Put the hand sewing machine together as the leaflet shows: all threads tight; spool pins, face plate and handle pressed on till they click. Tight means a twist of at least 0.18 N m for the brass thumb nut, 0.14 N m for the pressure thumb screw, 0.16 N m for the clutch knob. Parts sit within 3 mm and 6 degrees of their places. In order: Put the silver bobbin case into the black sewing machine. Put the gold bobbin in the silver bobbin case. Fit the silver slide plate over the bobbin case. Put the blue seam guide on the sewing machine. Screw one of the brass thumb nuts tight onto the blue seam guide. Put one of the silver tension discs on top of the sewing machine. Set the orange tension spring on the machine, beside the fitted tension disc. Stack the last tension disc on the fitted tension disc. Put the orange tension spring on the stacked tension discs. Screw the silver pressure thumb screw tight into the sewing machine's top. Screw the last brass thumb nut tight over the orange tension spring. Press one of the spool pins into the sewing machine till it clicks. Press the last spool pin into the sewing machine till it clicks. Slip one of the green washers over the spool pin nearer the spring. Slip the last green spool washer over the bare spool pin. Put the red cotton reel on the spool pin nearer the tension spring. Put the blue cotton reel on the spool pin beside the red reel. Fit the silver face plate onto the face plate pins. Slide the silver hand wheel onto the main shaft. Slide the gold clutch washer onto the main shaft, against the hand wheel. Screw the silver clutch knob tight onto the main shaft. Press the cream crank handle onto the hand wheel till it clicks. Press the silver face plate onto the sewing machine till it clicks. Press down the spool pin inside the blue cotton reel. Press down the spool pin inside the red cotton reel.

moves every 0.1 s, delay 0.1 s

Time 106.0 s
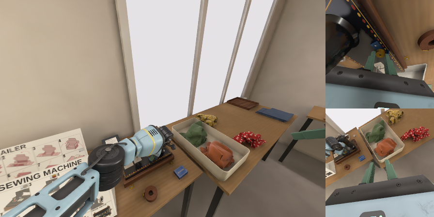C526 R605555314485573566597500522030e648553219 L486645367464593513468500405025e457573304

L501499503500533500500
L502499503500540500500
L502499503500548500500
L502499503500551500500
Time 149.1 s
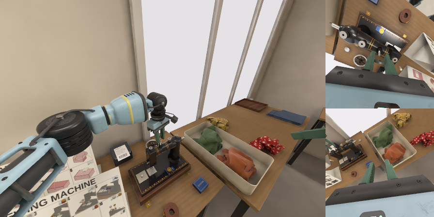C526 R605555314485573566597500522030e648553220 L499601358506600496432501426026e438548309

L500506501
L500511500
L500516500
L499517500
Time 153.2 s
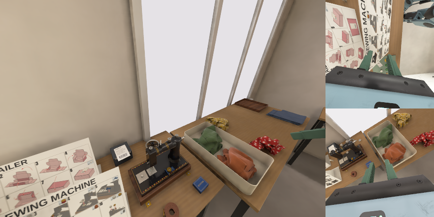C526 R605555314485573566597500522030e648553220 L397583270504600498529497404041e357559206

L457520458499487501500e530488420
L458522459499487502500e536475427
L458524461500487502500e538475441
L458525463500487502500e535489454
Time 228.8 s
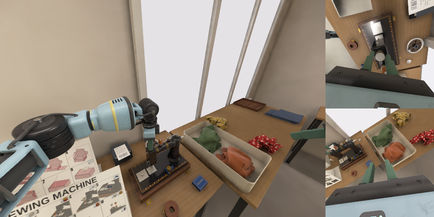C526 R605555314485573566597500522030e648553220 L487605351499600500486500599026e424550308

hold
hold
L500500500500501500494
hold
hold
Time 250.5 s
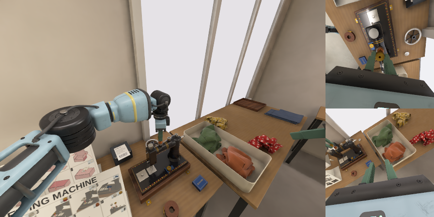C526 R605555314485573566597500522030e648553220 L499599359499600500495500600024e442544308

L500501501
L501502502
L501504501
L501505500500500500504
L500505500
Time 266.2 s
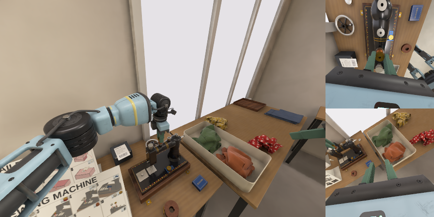C526 R605556314485573566597500522030e648553220 L499602360499600501518501402023e441548309

L500500500500554501500
L500500500500554501500
L500500500499553500500
L500500500499554500500
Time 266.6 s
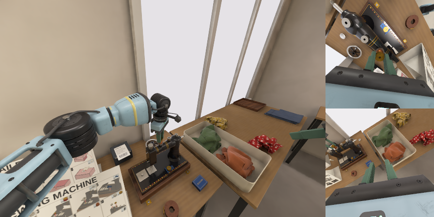C526 R605556314485573566597500522030e648553220 L499602360499600501440500420023e441549309

L500500500500554500500
L500500500500554500500
L500500500500554501500
L500500500500553501500
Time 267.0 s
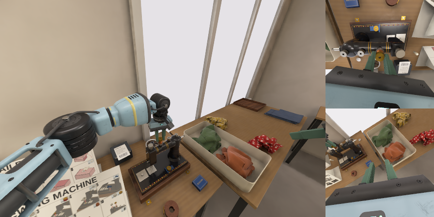C526 R605556314485573566597500522030e648553220 L499603360499600501401500489023e441549309

L500500500499554500500
L500500500499550501510
L500500500500531501508
hold
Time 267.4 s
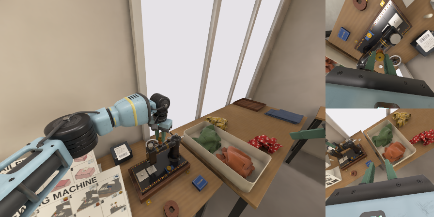C526 R605556314485573566597500522030e648553220 L499603360499600501420499560030e441549309

hold
L500500500500496500500
L500500500500477500500
L500500500500457500500
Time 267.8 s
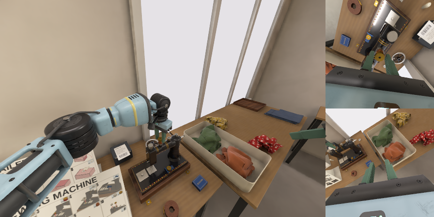C526 R605556314485573566597500522030e648553220 L499603360499600501421499561031e441549309

L500500500500448500500
L500500500500446500500
L500500500501446500500
L500500500501446500500
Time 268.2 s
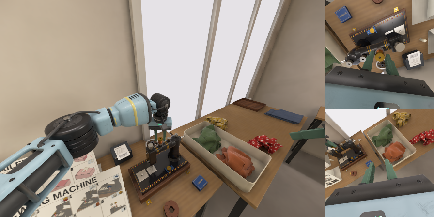C526 R605556314485573566597500522030e648553220 L499603360499600501402499482031e441549309

L500499500500447500500
L500499500500446500500
L500500500501446500500
L500500500501446500500
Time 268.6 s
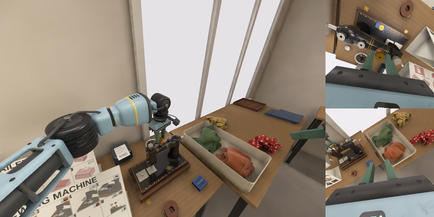C526 R605556314485573566597500522030e648553220 L499602360498600501446499416031e442549309

L500500500501446500500e499496500
L500500499500447500500
L500500500500446499500
L500499500501446499500
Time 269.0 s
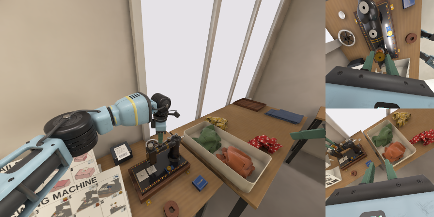C526 R605555314485573566597500522030e648553220 L499602359498600500525501403031e442548309

L500500500501446500500
L500501500500446500500
L500500500500446500500
L500500500500447500500
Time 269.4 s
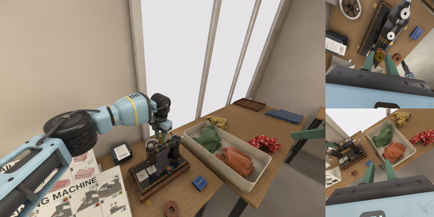C526 R605555314485573566597500522030e648553220 L499602359498600500588501452031e442548309

L500500500501446500500
L500500500501446500500
L500500500500446500500
L500500500500446500500
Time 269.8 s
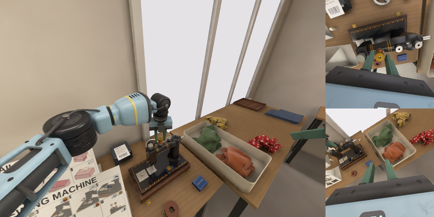C526 R605555314485573566597500522030e648553220 L499602359499600500595501532031e442547309

L500500500500447500500
L500500500500446500500
L500500500500446500500
L500499500501447500500
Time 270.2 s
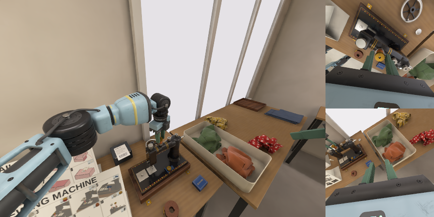C526 R605555314485573566597500522030e648553220 L499602359499600500541501591031e442547309

L500499500501446500500
L500500500500450500488
L500501500500469500500
L500500500500489500500
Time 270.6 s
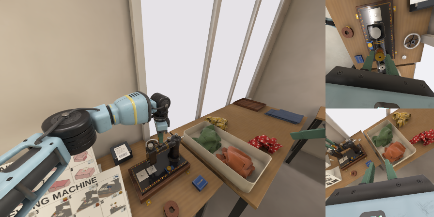C526 R605555314485573566597500522030e648553220 L499602359499600500468499595024e441546309

hold
hold
L500500500500500500494
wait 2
L500500500500523500500
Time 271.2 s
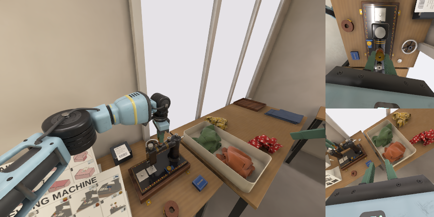C526 R605555314485573566597500522030e648553220 L499602359499600500464499593024e441546309

L500500500500546500500
L500500500500553500500
L500500500500553500500
L500500500500554500500
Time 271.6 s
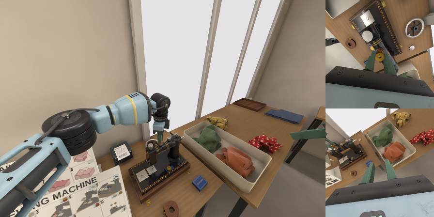C526 R605555314485573566597500522030e648553220 L499602359499600501537500593023e441547309

L500500500500555500500
L500501500500554500500
L500501500500554500500
L500501500500554500500
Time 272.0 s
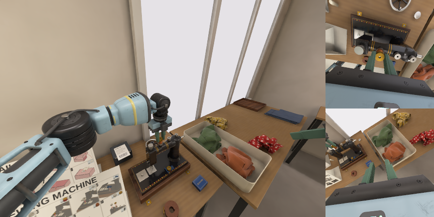C526 R605555314485573566597500522030e648553220 L499602359499600501593500536023e441548309

L500501500500554500500
L500501500500554500500
L500501500500554500500
L500501500500554500500
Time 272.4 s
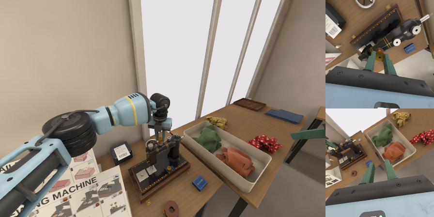C526 R605555314485573566597500522030e648553220 L499602359500600501590501455023e441548309

L500501500500554500500
L500501500500554500500
L500501500500554500500
L500501500500554500500
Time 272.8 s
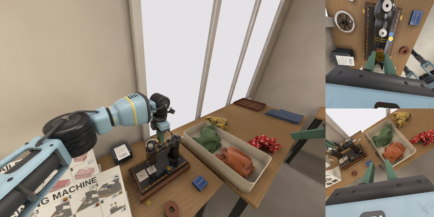C526 R605555314485573566597500522030e648553220 L499602359500600500528500404023e441549309

L500501500500554501500
L500501500500554501500
L500501500500554500500
L500501500500554500500
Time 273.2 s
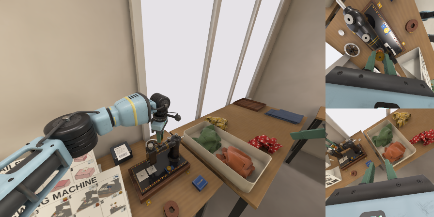C526 R605555314485573566597500522030e648553220 L499602359499600500449500414023e441549309

L500501500500554500500
L500501500500554500500
L500501500500554500500
L500501500500554500500
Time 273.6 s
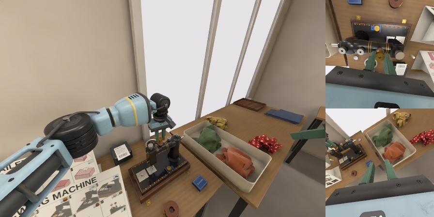C526 R605555314485573566597500522030e648553220 L499602359499600500402499479023e441549309

L500501500500554500500
L500501500500555500500
L500501500500550500510
L500501500500531500508
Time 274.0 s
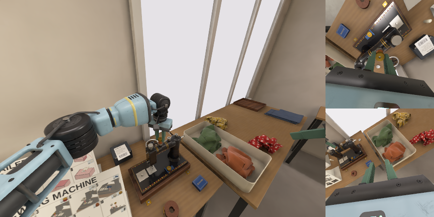C526 R605555314485573566597500522030e648553220 L499602359499600500413499549023e441550309

hold
hold
L500499500500496500500
L500499500500477500500
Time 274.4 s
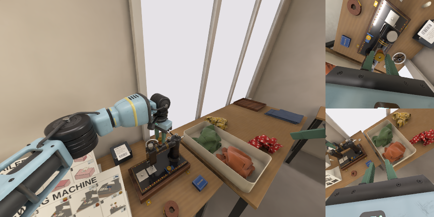C526 R605555314485573566597500522030e648553220 L499602359499600500421499562031e441550309

L500500500500457500500
L500500500500448500500
L500500500500447500500
L500500500500446500500
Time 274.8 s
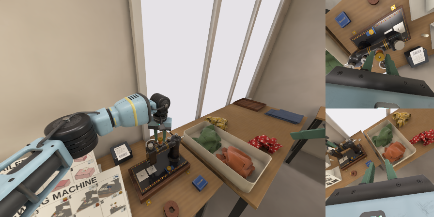C526 R605555314485573566597500522030e648553220 L499602359499600500400499504031e441550309

L500500500500446500500e501496500
L500500500500446500500
L500500500500446500500
L500501500500446500500
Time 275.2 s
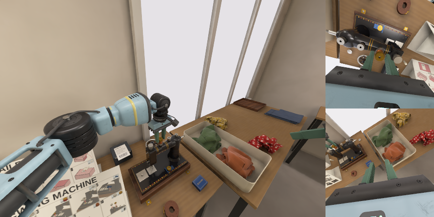C526 R605555314485573566597500522030e648553220 L499602360499600500437499422031e441549309

L500500500500447500500
L500500500500447500500
L500500500500446500500
L500500500500446500500
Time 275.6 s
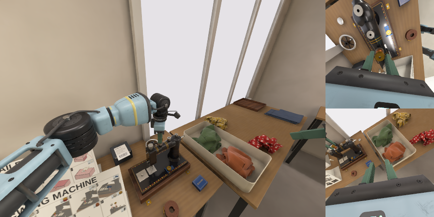C526 R605555314485573566597500522030e648553220 L499602359499600500513500401031e441548309

L500500500500446500500
L500500500500446500500
L500500500500446500500
L500500500500447500500
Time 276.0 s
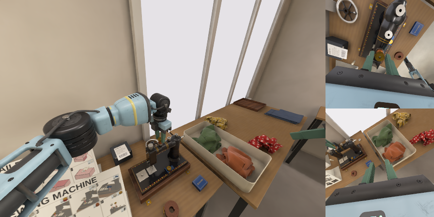C526 R605555314485573566597500522030e648553220 L499602360500600500582500443031e441548309

L500500500500446500500
L500500500500446500500
L500500500500446500500
L500500500500446501500
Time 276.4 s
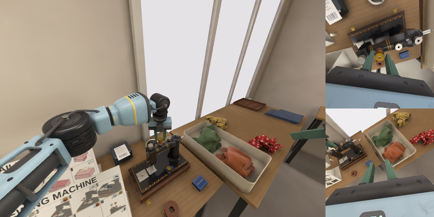C526 R605555314485573566597500522030e648553220 L499602359500600500598500521031e441548309

L500500500500446501500
L500500500500446500500
L500500500500447500500
L500500500500447500500
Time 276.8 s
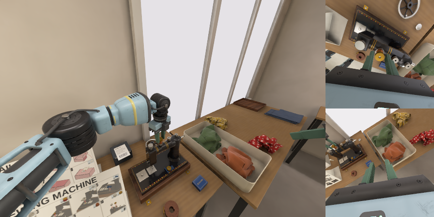C526 R605555314485573566597500522030e648553220 L499602360499600500551500586031e441547309

L500500500500446500500e500495500
L500500500500446500500
L500500500500450500488
L500500500500469500500
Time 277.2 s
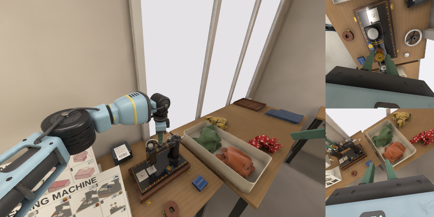C526 R605555314485573566597500522030e648553220 L499602359499600500474499597030e441546308

L500500500500489500500
hold
hold
L500500500500500500494
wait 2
L500500500500523500500
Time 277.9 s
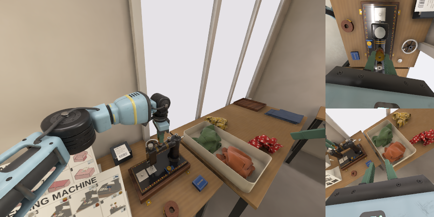C526 R605555314485573566597500522030e648553220 L499602359499600500465499594024e441545308

L500500500500546500500
L500500500500554500500
L500500500500553500500
L500500500500554500500
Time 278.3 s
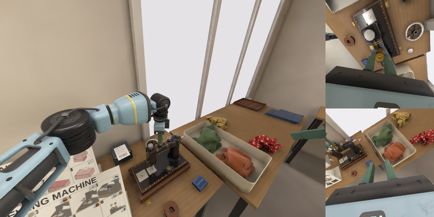C526 R605555314485573566597500522030e648553220 L499602359499600501519500598023e441546308

L500500500500554500500
L500500500500554500500
L500500500500554500500
L500500500499554500500
